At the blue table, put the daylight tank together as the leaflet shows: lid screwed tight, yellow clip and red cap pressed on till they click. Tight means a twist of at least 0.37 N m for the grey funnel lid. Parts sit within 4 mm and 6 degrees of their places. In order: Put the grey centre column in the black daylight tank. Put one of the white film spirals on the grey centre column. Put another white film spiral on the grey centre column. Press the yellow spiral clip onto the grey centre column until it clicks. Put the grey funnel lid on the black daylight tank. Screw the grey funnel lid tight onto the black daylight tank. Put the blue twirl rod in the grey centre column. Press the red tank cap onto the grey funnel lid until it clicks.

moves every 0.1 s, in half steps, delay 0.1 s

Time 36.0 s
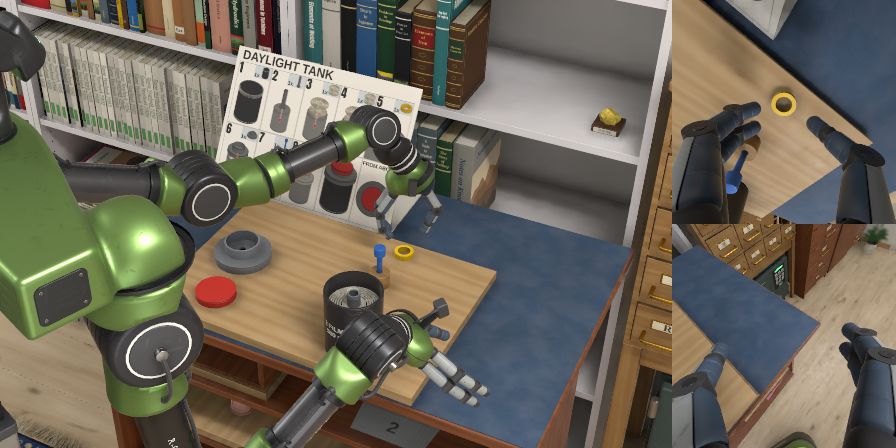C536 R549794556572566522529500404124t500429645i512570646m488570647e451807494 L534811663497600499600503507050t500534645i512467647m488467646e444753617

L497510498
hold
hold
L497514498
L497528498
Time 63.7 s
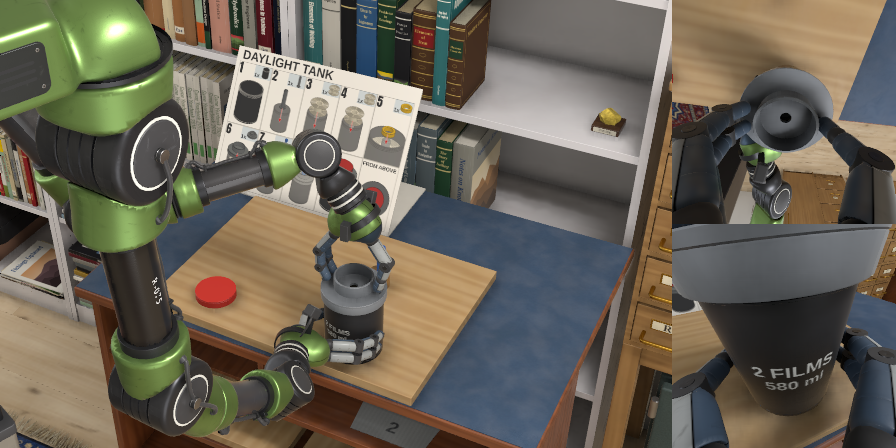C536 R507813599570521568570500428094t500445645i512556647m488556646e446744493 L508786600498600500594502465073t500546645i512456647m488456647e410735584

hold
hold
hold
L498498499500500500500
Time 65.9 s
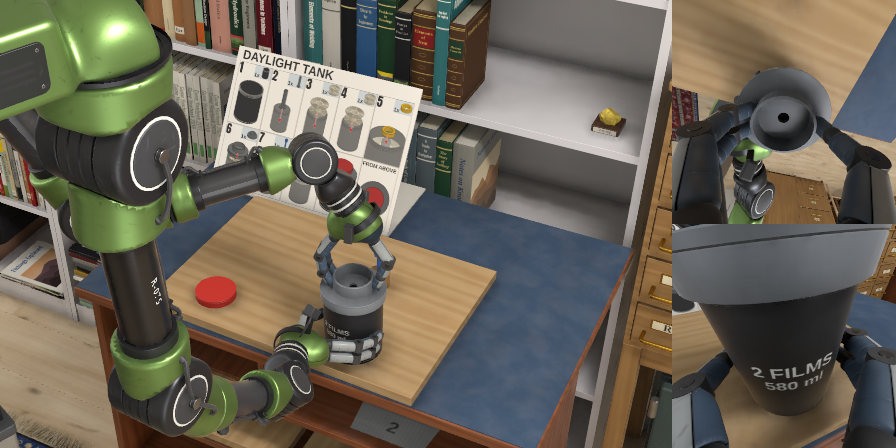C536 R507813599570521568570500428094t500445645i512556647m488556646e446744493 L508787600499600501593501464060t500539645i512463646m488462646e409735583

L497500501497632501500
L497500501497632501500
L497500501497632501500
L497500501497632501500
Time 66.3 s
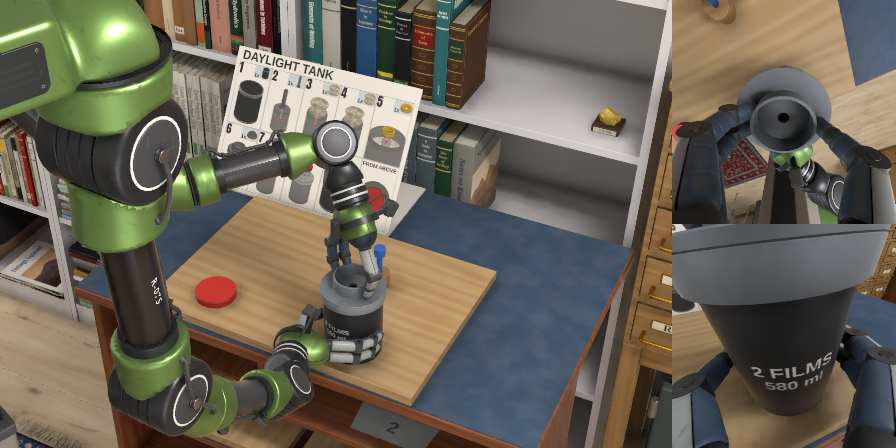C536 R507813599570521568570500428094t500445645i512556647m488556647e446744494 L508787600499600501543501410060t500539645i512463646m488462646e419729588

L496500500497632501500
L496500500499608502500
L496500500499568502500
hold
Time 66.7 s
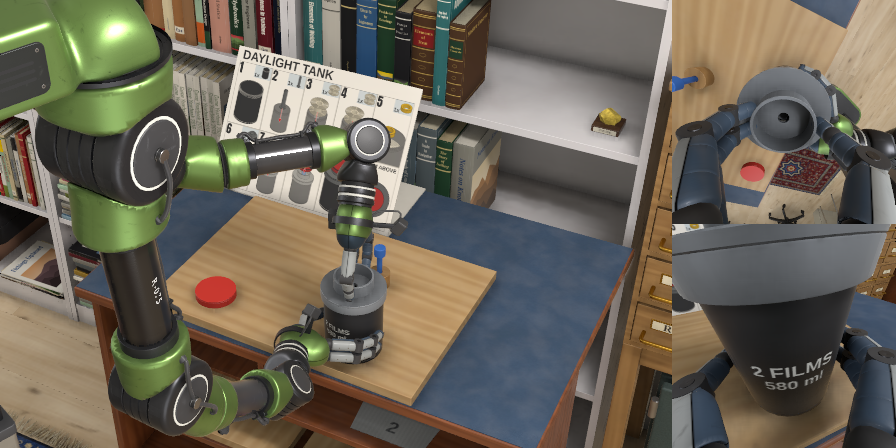C536 R507813599570521568570500428094t500445645i512556647m488556647e446744494 L508787600500600500471500404060t500539645i512463646m488462646e431719591

hold
hold
hold
L497498501499498502500t500484497i500513498m500513498
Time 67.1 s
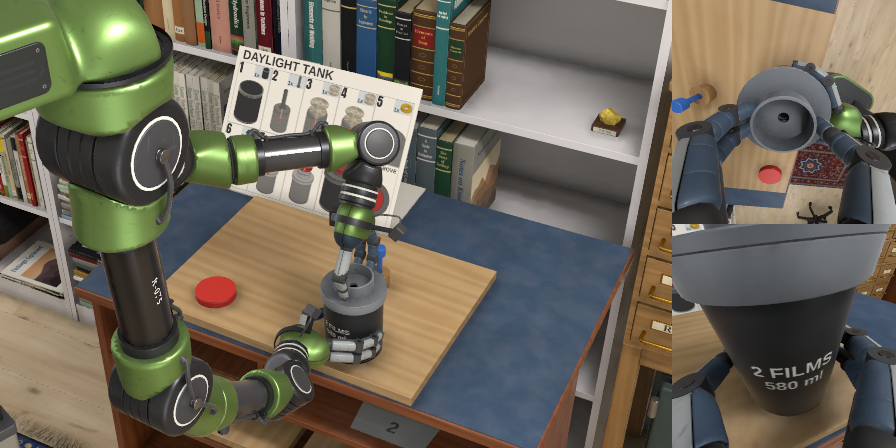C536 R507813599570521568570500428094t500445645i512556647m488556646e446744494 L508787600500600500459500409060t500539645i512463646m488462646e434717591

Lt500501500i500501500m500501500
L497498501500496500500t500501500i500499500m500499500
L496498500500488500500t500502500i500497500m500497500
L496498500500452500500t500502500i500496500m500496500
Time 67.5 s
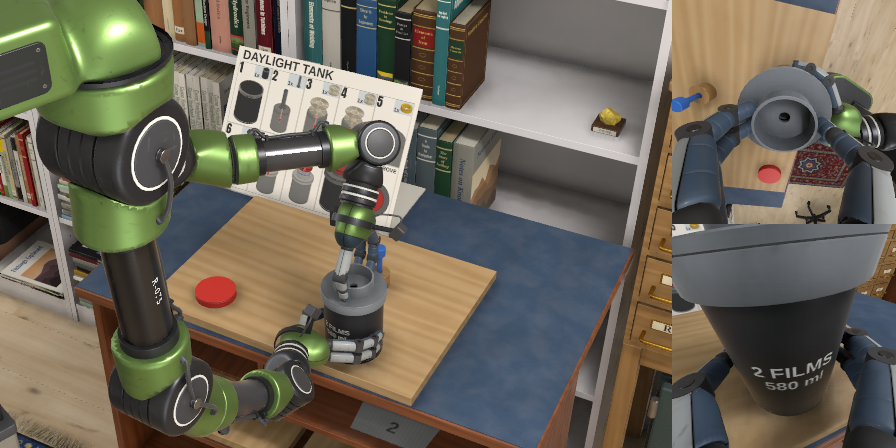C536 R507813599570521568570500428094t500445645i512556647m488556647e446744493 L508787600499600500462500408064t500542645i512461646m488461646e433718591

L497496501500414500500t500504500i500494500m500495500
L496498500500386500500
L496498500500374500500
L497498498501370498500
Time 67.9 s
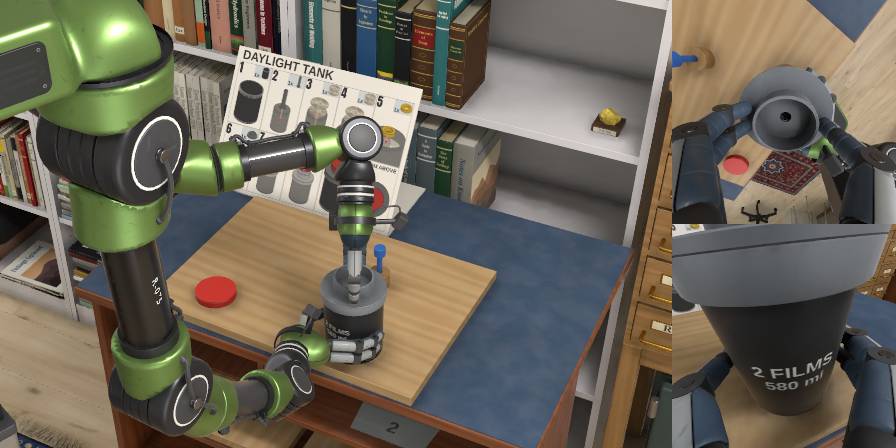C536 R507813599570521568570500428094t500445645i512556647m488556647e446744493 L508787600499600501517501401073t500546645i512456646m488457646e424726590

L497498498501370498500
L497498496501370498500
L497498496501370498500
L497498496501370498500
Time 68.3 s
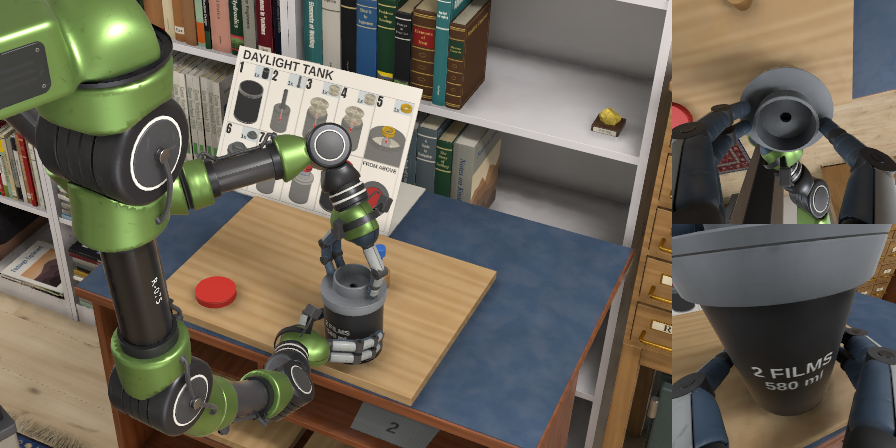C536 R507813599570521568570500428094t500445645i512556647m488556647e446744493 L508787600498600500574502433073t500546645i512456646m488456646e415732586

L499498497502378497500
L499498497502412497500
hold
hold
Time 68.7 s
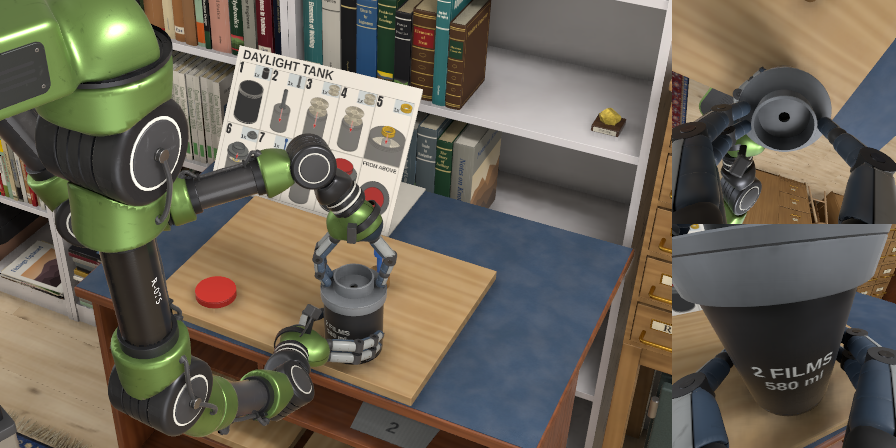C536 R507813599570521568570500428094t500445645i512556647m488556647e446744494 L508786600499600500600501492073t500546645i512456646m488456646e407736581

hold
L498500499500500500500
hold
Lt500494500i500505500m500505500
hold
Li500505500m500505500
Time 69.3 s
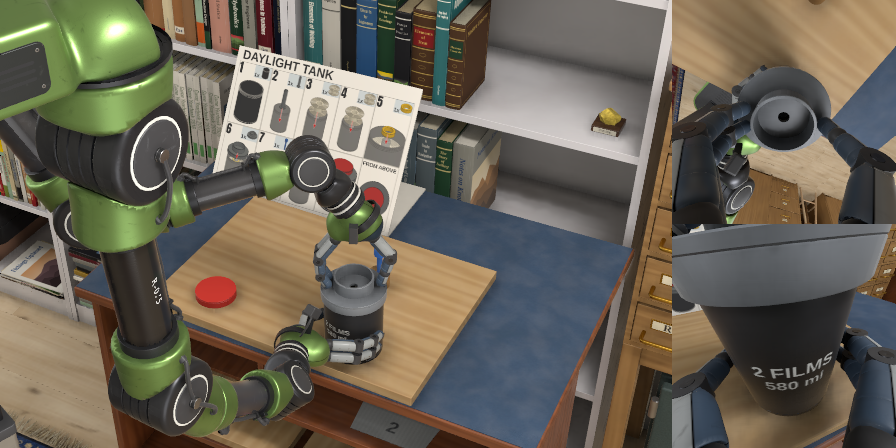C536 R507813599570521568570500428094t500445645i512556647m488556647e446744494 L508787600499600500600501494069t500544645i512458646m488458646e407736581

Lt500499500i500505500m500505500
Li500505500m500505500
Li500500501m500500501
Lt500487499i500508499m500508499
L498498499t500475495i500517497m500517497
Lt500467491i500524494m500525494
Li500524495m500524495
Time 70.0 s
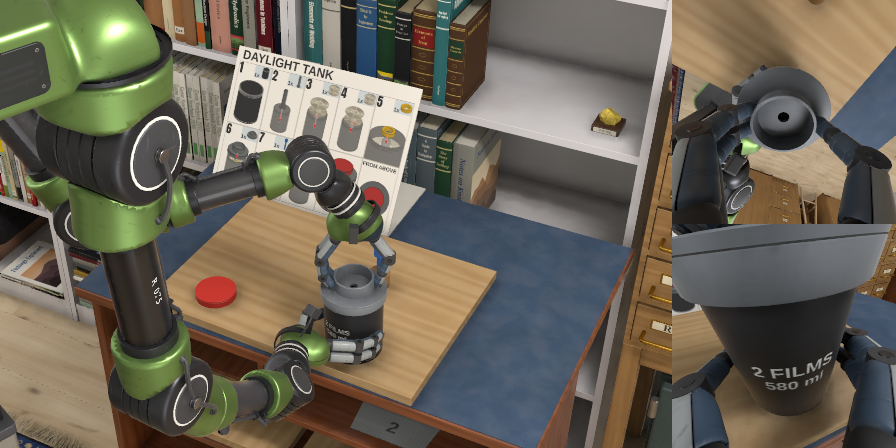C536 R507813599570521568570500428094t500445645i512556647m488556646e446744494 L508787600499600500600501494060t500539645i512462646m488462646e407736581

L496498500500502500500t500468491i500525494m500526494
L496500500500506500500
L496502500500530500500
L496502500500568500500
L497502501500602500500
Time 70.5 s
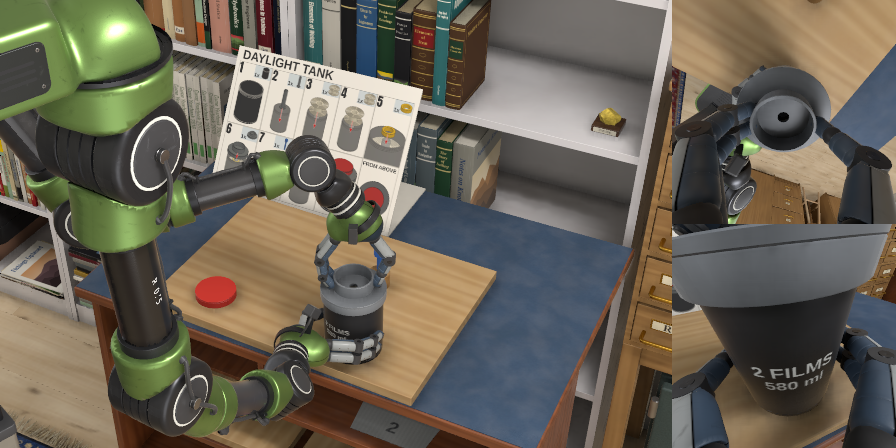C536 R507813599570521568570500428094t500445645i512556647m488556646e446744493 L508787600499600500599501485060t500539644i512462646m488462646e408736582

L497502501498622499500
L497502501497630501500
L497502501497632501500
L497500501497634501500
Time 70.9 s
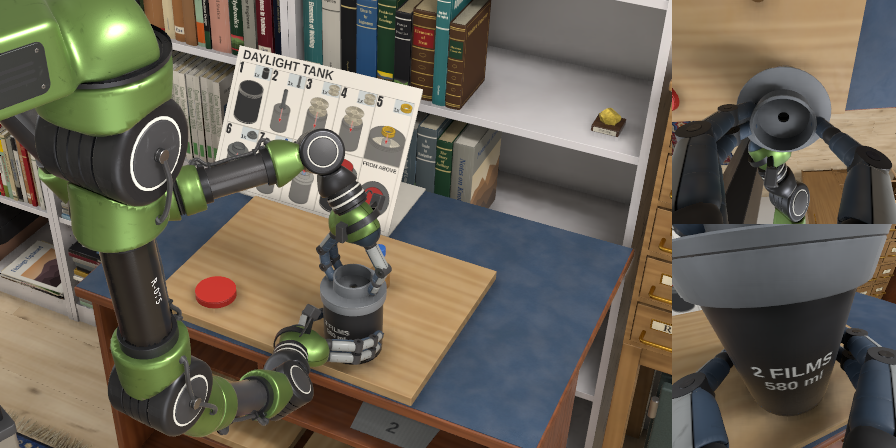C536 R507813599570521568570500428094t500445645i512556647m488556647e446744494 L508787600499600501567501426060t500539644i512462646m488463646e416731587

L497500501497632501500
L497500501497632501500
L497500501497632501500
L497500501497610501500
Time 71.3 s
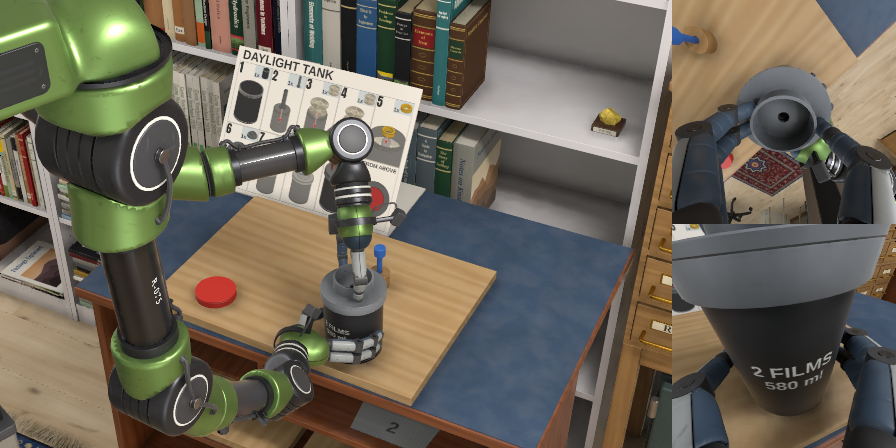C536 R507813599570521568570500428094t500445645i512556647m488556647e446744494 L508787600500600501507501400060t500539644i512462646m488463646e425724590

L496500500499568502500
L496500500499530502500
hold
hold
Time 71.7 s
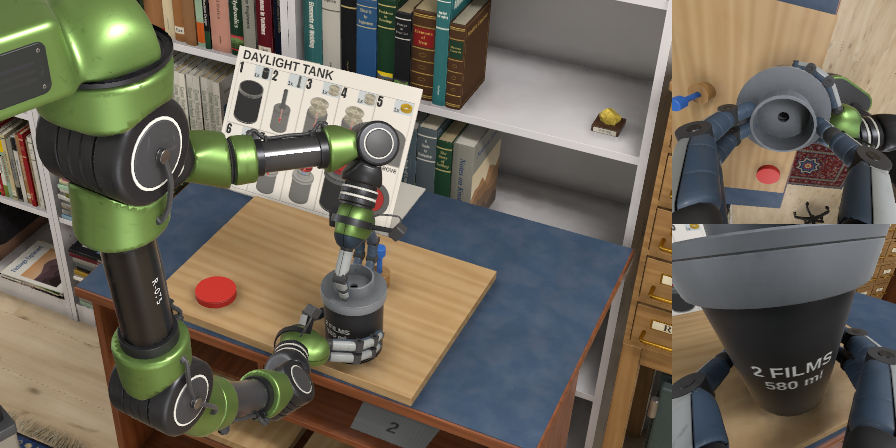C536 R507813599570521568570500428094t500445645i512556647m488556647e446744494 L508787600500600500460500408060t500539644i512462646m488463646e434717591

hold
Lt500476495i500519497m500519497
L497500501500498500500t500492499i500507499m500507499
L497498501500496500500t500501500i500499500m500499500
L497498501500488500500t500502500i500498500m500498500
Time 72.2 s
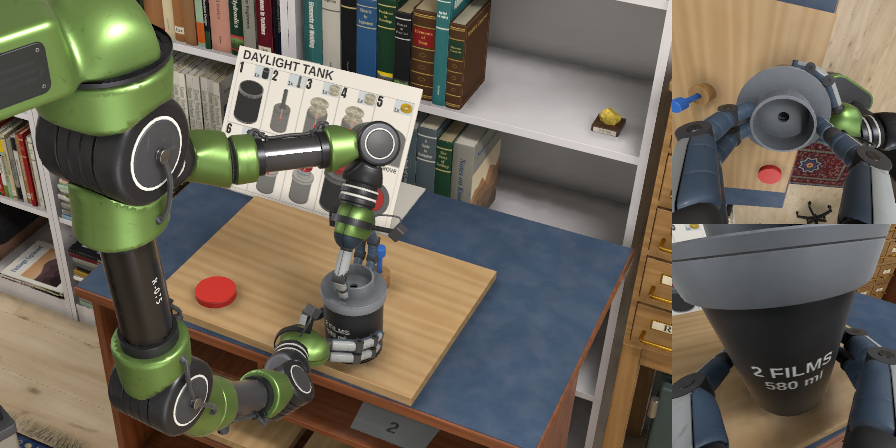C536 R507813599570521568570500428094t500445645i512556647m488556647e446744494 L508787600500600500460500408061t500540645i512462646m488462646e434717591

L497498501500454500500t500502500i500496500m500496500
L497498501500414500500t500503500i500496500m500496500
L496498500500384500500t500504500i500495500m500495500
L496496500500374500500
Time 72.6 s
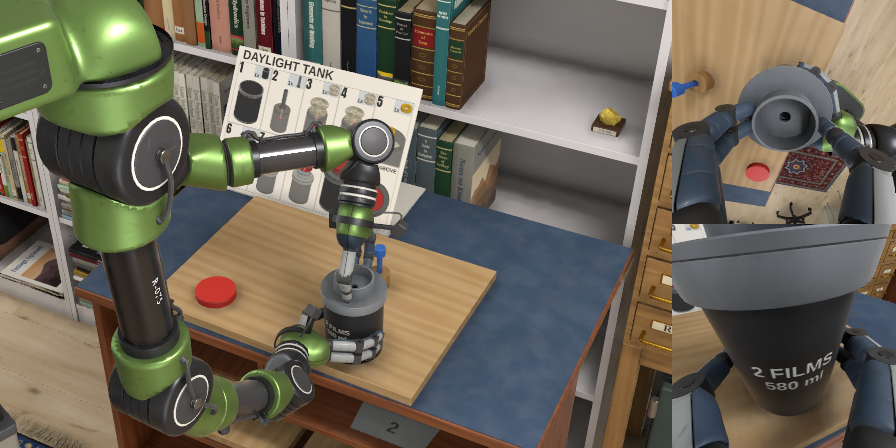C536 R507813599570521568570500428094t500445645i512556647m488556647e446744493 L508787600499600500481500402068t500543645i512459646m488459646e430720591

L497498498501370498500t500502501
L497498496501370498500t500500501
L497498496501370498500
L497498496501370498500
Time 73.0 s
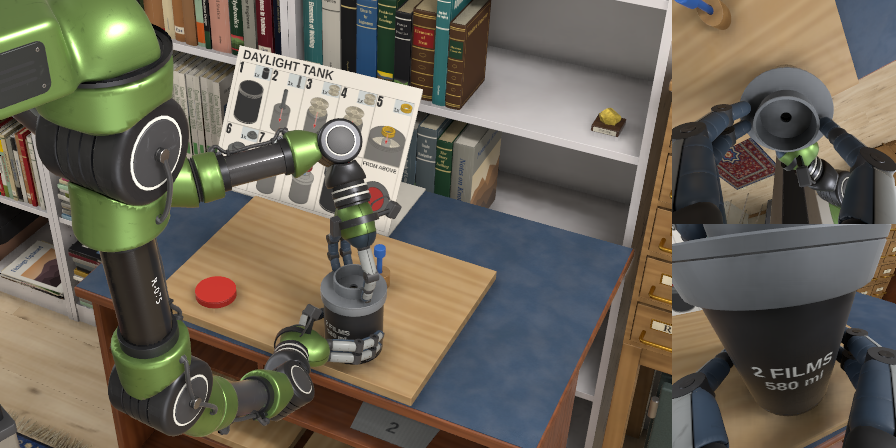C536 R507813599570521568570500428094t500445645i512556647m488556647e446744493 L508787600498600501553501415074t500547645i512456646m488456646e418730588

L497498496501370498500
L497498496502378497500
L499498497502414497500
L499498497502454497500
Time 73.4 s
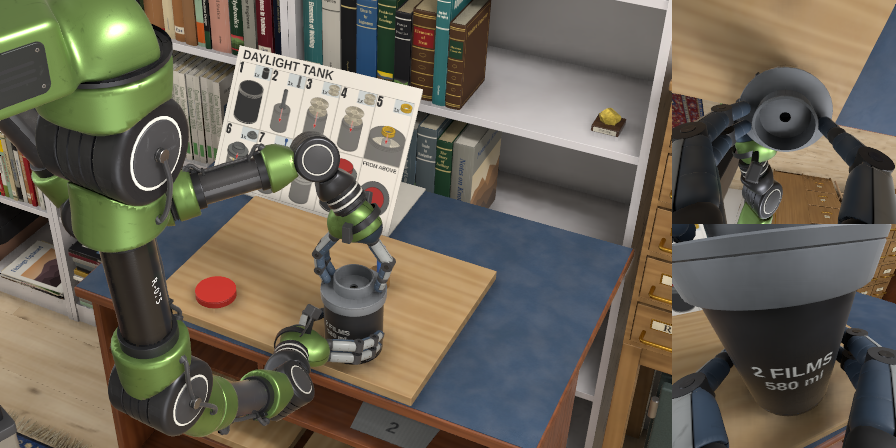C536 R507813599570521568570500428094t500445645i512556647m488556647e446744494 L508787600499600500598501481073t500546646i512456646m488456646e407736581

hold
L498500499500496500500
hold
hold
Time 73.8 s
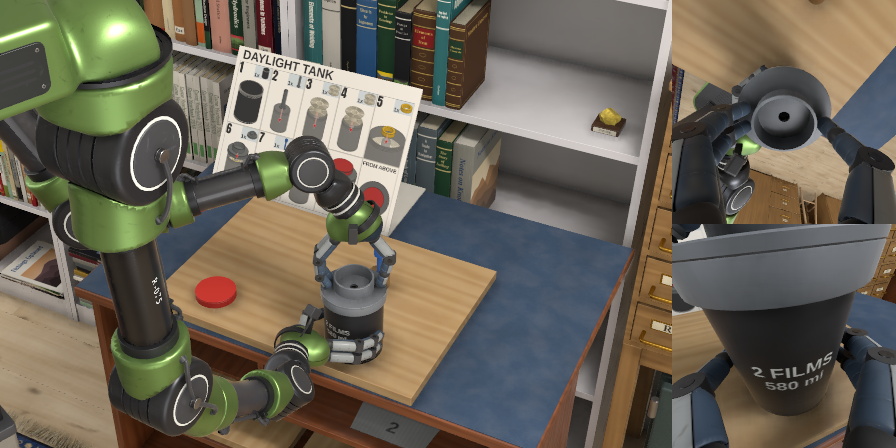C536 R507813599570521568570500428094t500445645i512556647m488556646e446744494 L508787600500600500600500494073t500546646i512456646m488456646e407736581

Lt500495500i500505500m500505500
hold
Lt500495500i500505500m500505500
Lt500495500i500505500m500505500
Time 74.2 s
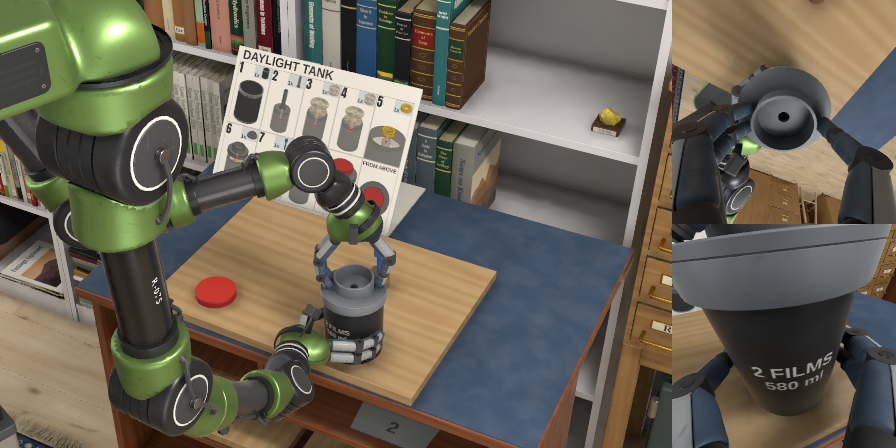C536 R507813599570521568570500428094t500445645i512556647m488556647e446744494 L508787600499600500600501494066t500542646i512459646m488460646e407736581

Lt500500499i500505500m500505500
Lt500499500i500501500m500501500
Lt500488498i500508499m500508499
Lt500475495i500517497m500517497
Lt500467491i500524495m500524495
Lt500469491
L497498498500502500500t500469491i500526495m500526495
L496500500500506500500
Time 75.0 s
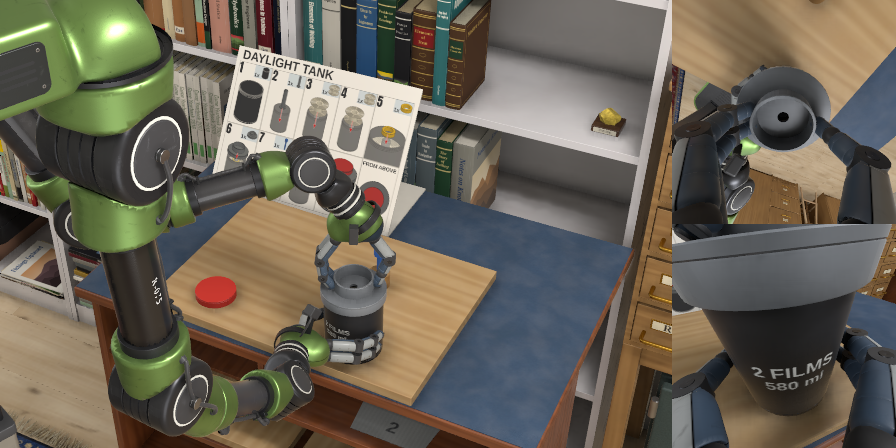C536 R507813599570521568570500428094t500445645i512556647m488556647e446744493 L508787600499600500600501494060t500538645i512462646m488462646e407736581

L496502500500530500500
L497502501500568500500
L497502501500602500500
L497502501498622499500
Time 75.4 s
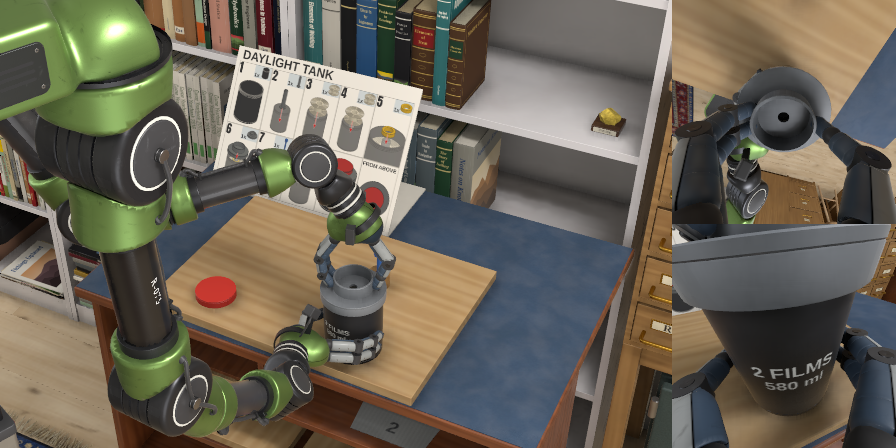C536 R507813599570521568570500428094t500445645i512556647m488556647e446744494 L508787600498600501593502464059t500539645i512463646m488463646e409735583

L497502501498630499500
L497500501498632499500
L497500501497632501500
L497500501497632501500
